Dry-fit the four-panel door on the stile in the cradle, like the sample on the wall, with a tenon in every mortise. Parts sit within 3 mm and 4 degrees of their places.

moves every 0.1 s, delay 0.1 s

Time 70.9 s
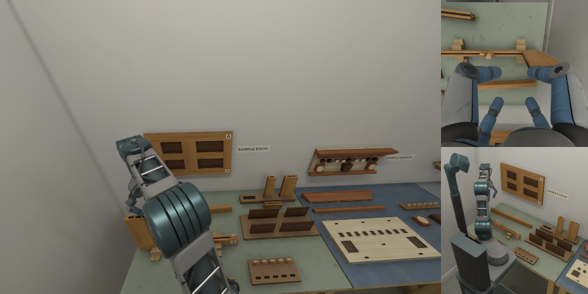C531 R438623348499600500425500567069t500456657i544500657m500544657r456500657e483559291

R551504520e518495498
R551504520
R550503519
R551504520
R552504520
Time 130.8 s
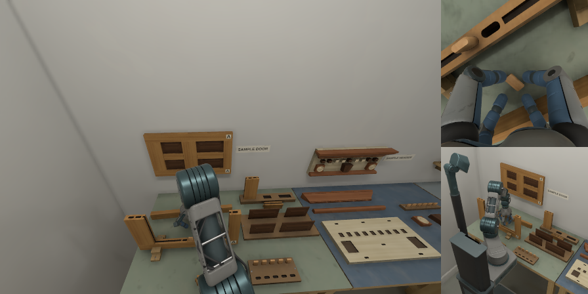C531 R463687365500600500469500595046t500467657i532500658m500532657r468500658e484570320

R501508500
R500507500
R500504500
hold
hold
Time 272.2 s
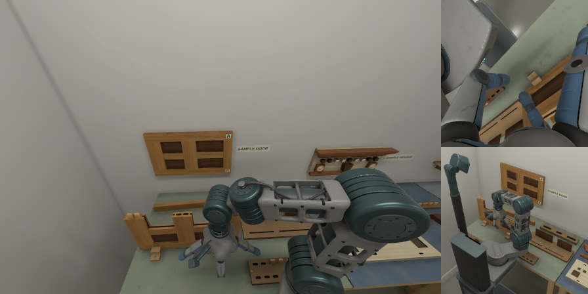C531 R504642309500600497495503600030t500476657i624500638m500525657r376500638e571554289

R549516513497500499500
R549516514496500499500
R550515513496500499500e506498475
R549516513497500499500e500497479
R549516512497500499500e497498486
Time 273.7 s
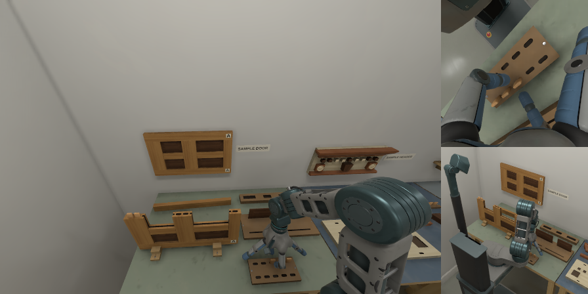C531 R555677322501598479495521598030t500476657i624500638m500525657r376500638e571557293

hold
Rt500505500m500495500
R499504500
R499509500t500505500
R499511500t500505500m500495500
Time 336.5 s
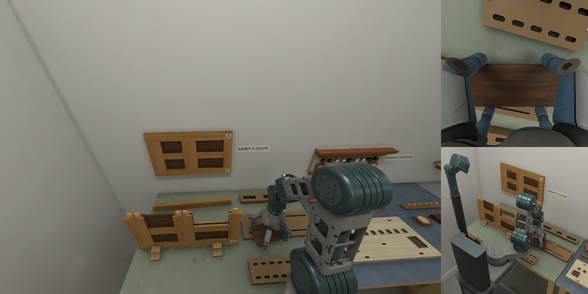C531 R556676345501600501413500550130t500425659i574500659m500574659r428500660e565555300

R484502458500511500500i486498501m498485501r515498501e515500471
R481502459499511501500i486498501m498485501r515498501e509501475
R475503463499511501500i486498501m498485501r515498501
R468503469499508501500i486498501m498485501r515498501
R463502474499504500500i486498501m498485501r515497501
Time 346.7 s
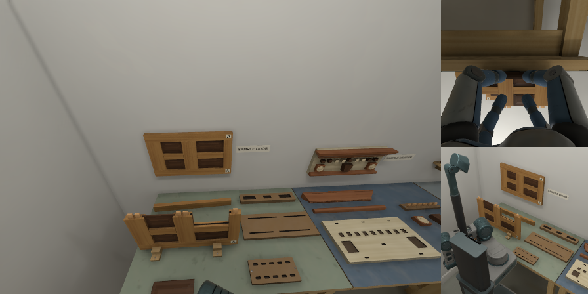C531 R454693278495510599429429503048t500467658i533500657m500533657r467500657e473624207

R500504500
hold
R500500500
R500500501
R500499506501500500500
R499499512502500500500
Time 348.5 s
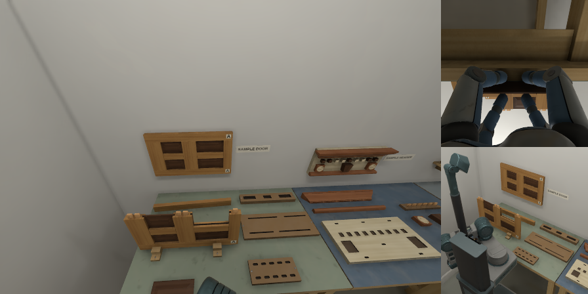C531 R453693288495504600429430499040t500471658i530500657m500529657r470500657e470629211

Rt500505500i495500500m500495500r505500500
Rt500505500i495500500m500495500r505500500
Rt500505500i495500500m500495500r505500500
Rt500505500i495500500m500495500r505500500
Rt500505500i495500500m500495500r505500500
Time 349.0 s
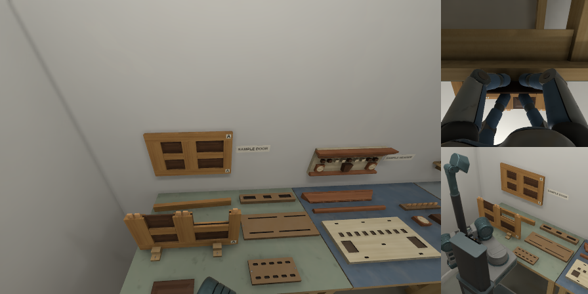C531 R453693288495504600429430499026t500478658i523500657m500523657r477500657e470629211

Rt500505500i495500500m500495500r505500500
Rt500506500i495500500m500495500r505500500
Rt500506500i495500500m500495500r505500500
Rt500506500i495500500m500499500r505500500
Rt500500499i495500500r500500499
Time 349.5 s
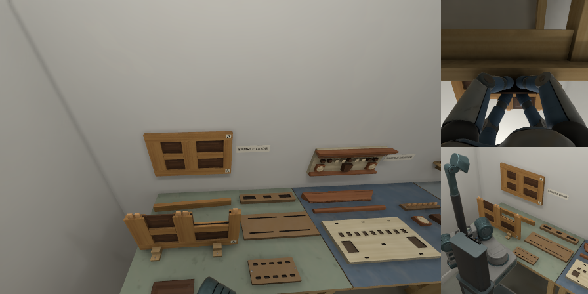C531 R453693288495504600429430499013t500485658i516500658m500517658r483500658e470629211

Rt500509496i489500495m500487494r512500494
Rt500524484i469500477m500465476r534500476
Rt500535473i454500456m500451455r549500456
Rt500537469i452500449m500449448r551500448
Ri453500450
hold
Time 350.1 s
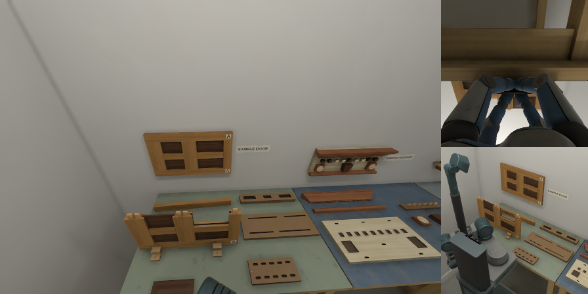C531 R453693288495503600429429498008t500488657i512500656m500515657r485500657e470630211

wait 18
R500499500
R500493500
R500486500
R500483500
R500482500499500500500
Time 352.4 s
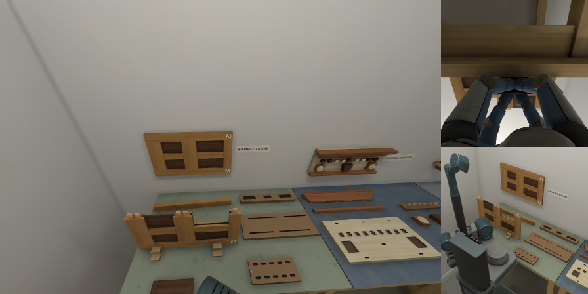C531 R453689288495504600429430499008t500488657i512500656m500515657r485500657e470624211

R501484502494500500500
R502486504488500499500
R502486506485500499500
R501486506485501499500
R502486506485501499500
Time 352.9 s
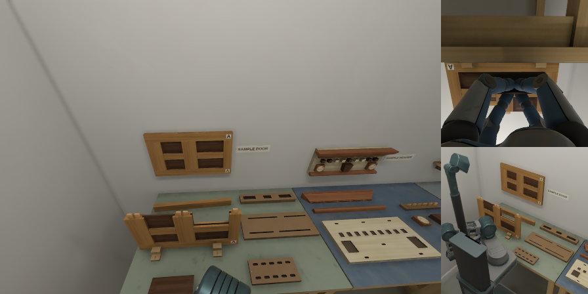C531 R453681290495525597428432514008t500488657i512500656m500515657r485500657e472601222

R502487506485500499500
R502487506485500499500
R502486506485501499500
R502487506485501499500
R502487506485500499500
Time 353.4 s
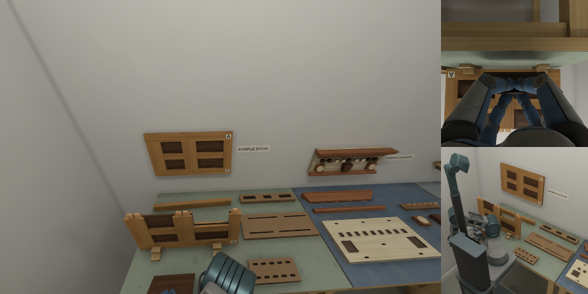C531 R454676292496549587427439531008t500488657i512500656m500515657r485500657e478577243

R501487506485500499500
R501487506485500499500
R501487507485500500500e526475549
R502487507484501499500e529480551
R502487507484501499500
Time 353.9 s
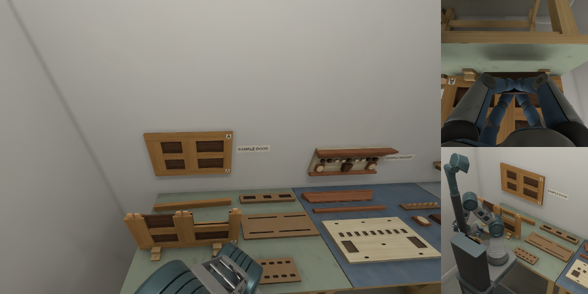C531 R455669295496572569427451547008t500488657i512500656m500515657r485500657e490562269

R501487506485500499500
R501488506485500499500
R502488506485500499500
R502487507485500499500
R502487506484501499500
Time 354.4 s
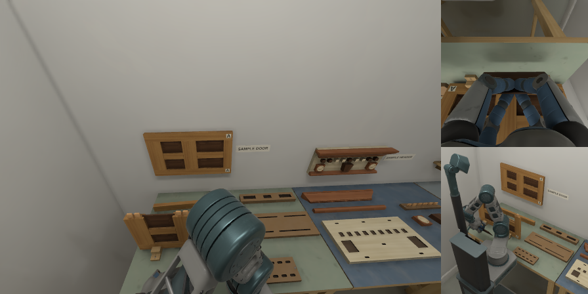C531 R456663298498589545426468559008t500488657i512500656m500515657r485500657e506556288

R501488507484501499500
R501488507484500499500
R501488507485500499500
R502487507485500499500
R502488507484500499500
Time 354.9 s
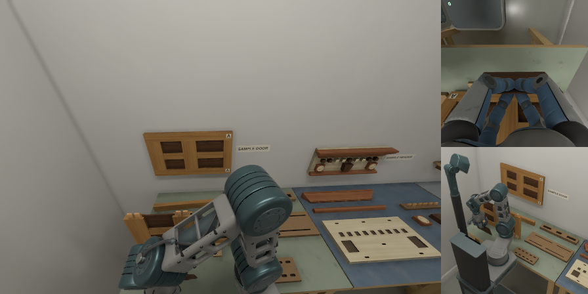C531 R457656301499598518426488566008t500488657i512500656m500515657r485500657e518554298

R501489507485500499500
R501493504491500500500
R500497501
hold
R500500500
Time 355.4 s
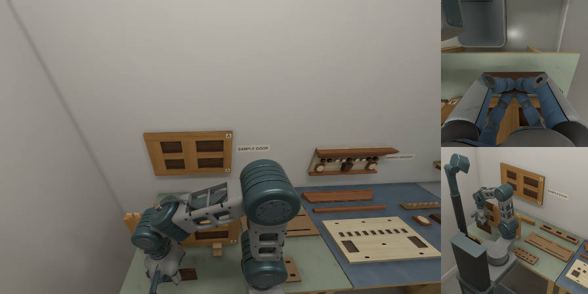C531 R457652302500600501426499567008t500488657i512500656m500515657r485500657e521554301

R501499501
R504493505499500500500
R508485510
R514475518
R518467523
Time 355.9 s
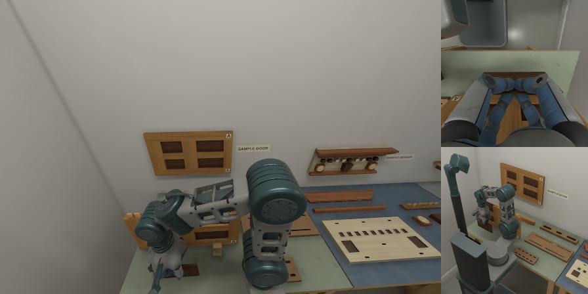C531 R461646307500600500426500567008t500488657i512500656m500515657r485500657e528554301

R521462527
R522460528
R522459528
R522459528
R522460528
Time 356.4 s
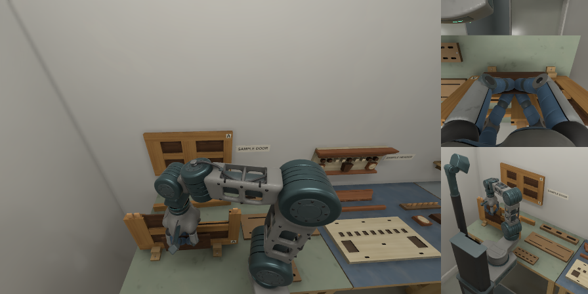C531 R472625321499600500426500567008t500488657i512500656m500515657r485500657e541554300

R522460529
R521460529
R521460528
R521459528
R521464527
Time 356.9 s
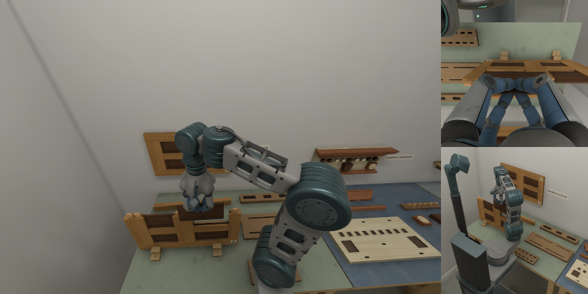C531 R485601338499600500426500567008t500488657i512500656m500515657r485500657e544554299

R517489522
R510515514
R504525506
R501522502
R500513500
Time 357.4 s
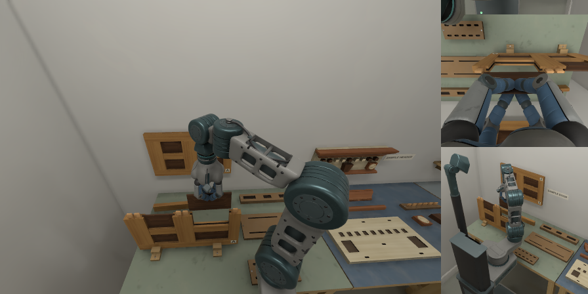C531 R489608343500600500426500567008t500488657i512500656m500515657r485500657e545554299

hold
hold
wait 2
R500502500
R501504500
R501505500
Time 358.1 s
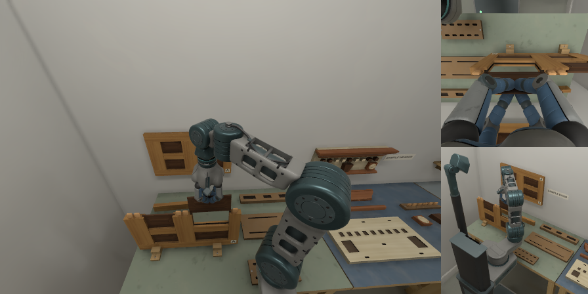C531 R489609343500600500426500567008t500488657i512500656m500515657r485500657e546554299

R500504500
R500504500
R500504500
R501503500
hold
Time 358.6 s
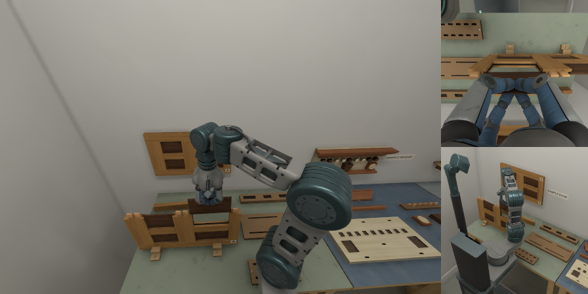C531 R489612343500600500426500567008t500488657i512500656m500515657r485500657e546554299

hold
hold
R500510500
R500522499
R500532500
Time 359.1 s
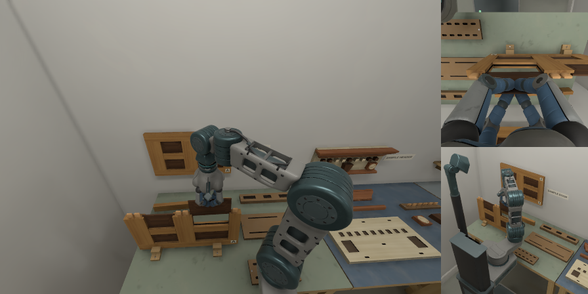C531 R490617343500600500426500567008t500488657i512500656m500515657r485500657e546554299

R500536500
R500529500
R500520500
R500514500
R500510500
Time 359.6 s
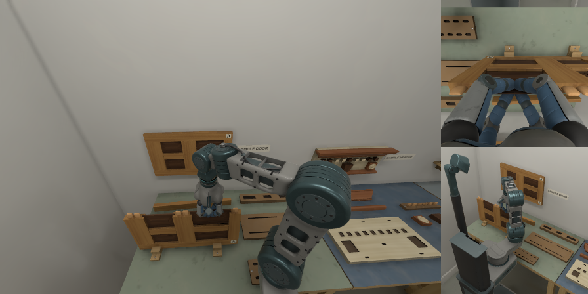C531 R489631343500600500426500567008t500488657i512500656m500515657r485500657e546554300

R500505500
hold
R500503500
hold
Rt500536470i453500451m500450449r550500449
R500502500t500522482i466500469m500463468r537500468
R499501500t500493497i501500494m500498493r502500493
R499500500t500471501i529500501m500526500r474500500
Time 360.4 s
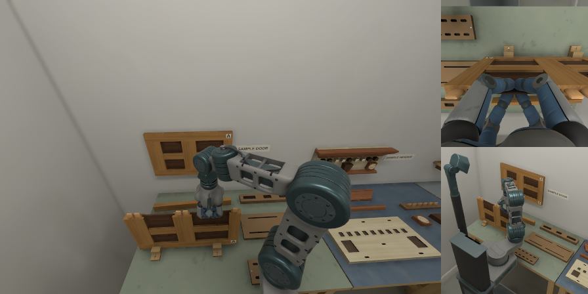C531 R489632343499600500426499567008t500488656i512500656m500515657r485500657e546554300

Rt500466502i535500502m500532501r468500501
R500499500t500470503i535500503m500534503r466500503
R500498500t500489500i516500501m500515501r485500501
R500491500t500499500i503500500m500503500r496500500
R500481500500499500500r502500500
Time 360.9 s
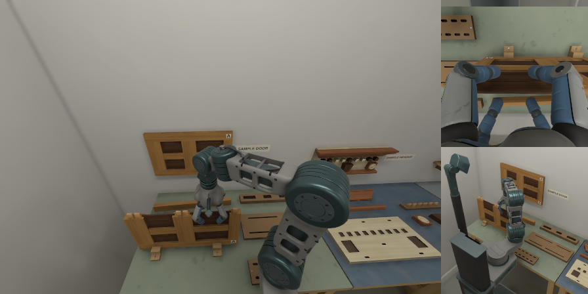C531 R489631343500600500426500567075t500453657i547500657m500547657r453500657e546554299

R500472501500495500500
R499469503500489500500
R496480513500485499500
R494495523500483499500
R491507531499482500500
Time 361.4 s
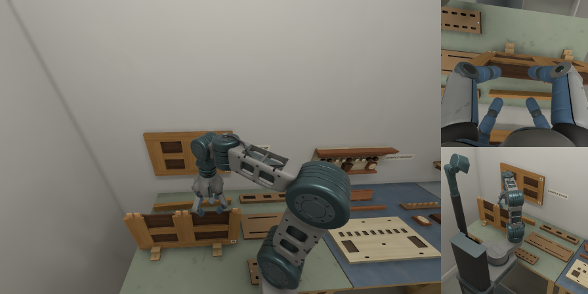C531 R488619347500600500415500553071t500455657i545500657m500545657r455500657e542554302

R490512534500481500500
R488515534500481500500
R486516533501482500500
R486518531501482500500
R485520528501482501500
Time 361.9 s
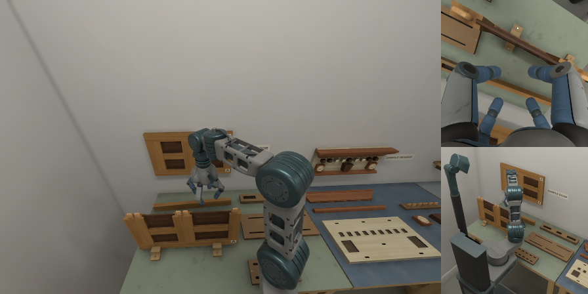C531 R481627366501600499402501518071t500455657i545500657m500545657r455500657e531557314

R483522526501481501500
R482524525501481500500
R481525524501482500500
R481526523501482501500
R481526523500482501500
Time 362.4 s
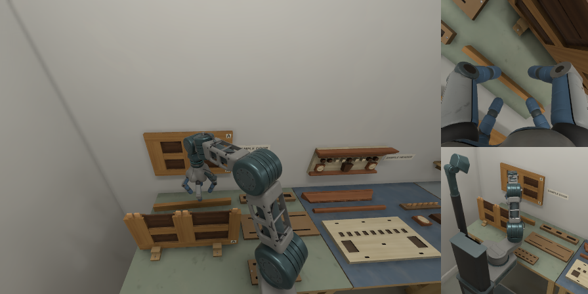C531 R473638378500600500401500486071t500455657i545500657m500545657r455500657e519563327

R481525523500482500500
R481525523501481500500
R481525522501482501500
R483526521501482501500
R484528520501482500500
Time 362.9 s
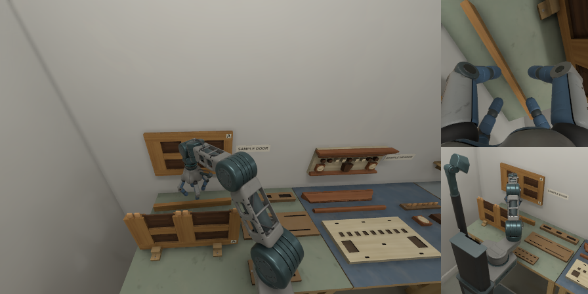C531 R463652391500600499411500454071t500455657i545500657m500545657r455500657e508575338

R487530515501482500500
R492533510501482501500
R496534505501482501500
R499534501500484500500
R500529499500490500500
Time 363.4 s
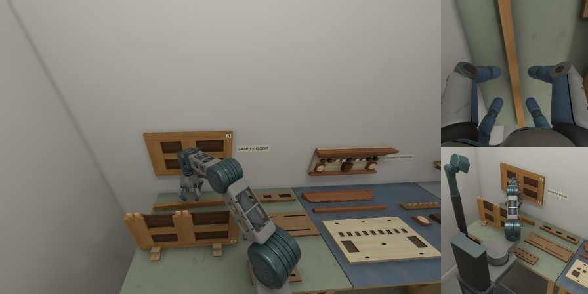C531 R458669397500600500432500427071t500455657i545500657m500545657r455500657e502584344

R500522500501496500500
R500511500
R500504499
hold
hold
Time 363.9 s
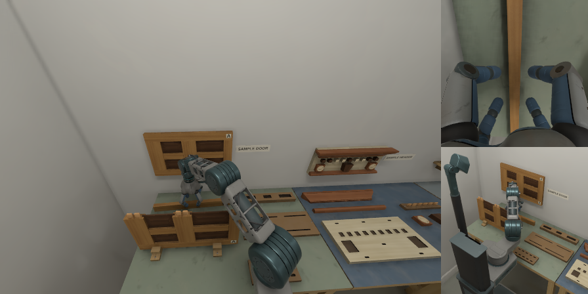C531 R458677396501600500437501423071t500455657i545500657m500545657r455500657e501586345

R501507500500500501500t500504500i496500500m500496500r504500500
R501514500
R502517500499500501500t500504500i496500500
R501516500t500504500i496500500m500496500r504500500
R500513500t500504500i496500500m500496500e501509503
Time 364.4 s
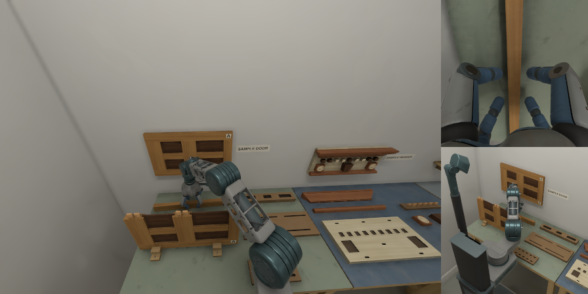C531 R459683396499600500437499423063t500460657i541500657m500541657r459500657e501589346

R499509500t500504500i496500500r504500500
R500505500t500504500i496500500m500496500r504500500
Rt500504501i496500501m500496501r504500501
Rt500504501i496500501r503500501
Rt500504500i496500500m500496500r504500500
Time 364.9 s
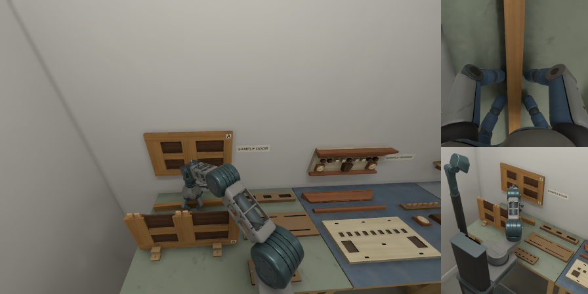C531 R459687397499600500437499423051t500466658i536500657m500536657r464500657e501591347

Rt500506500i494500500m500495500r505500500
Rt500506500i494500500m500494500r505500500
Rt500505500i495500500m500495500r505500500
Rt500506500i495500500m500495500r505500500
Rt500500499i494500500m500495500r505500500
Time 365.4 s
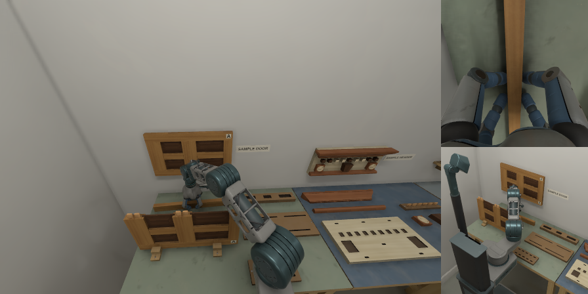C531 R459687397499600500437499423037t500473658i529500658m500529658r470500657e502591347

Ri499500500m500495500r505500500
Rt500502499i498500499m500499499r501500499
Rt500519493i476500488m500477489r523500489
Rt500533482i456500470m500458471r542500471
Rt500540472i446500452m500447453r553500454
Rr551500455
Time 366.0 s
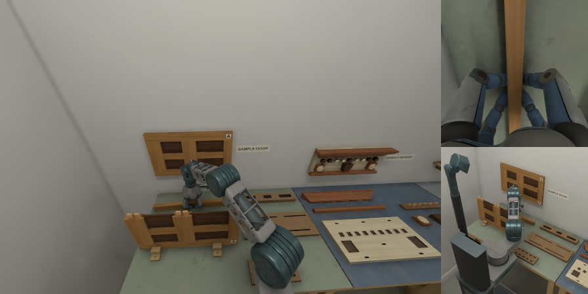C531 R459687396499600499437499423028t500477656i524500657m500524657r477500656e502591347

Rr550500456
Rt500537474i448500453
hold
R500498500
hold
R500498500
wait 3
R501497500
R501490499
R500481498500501500500
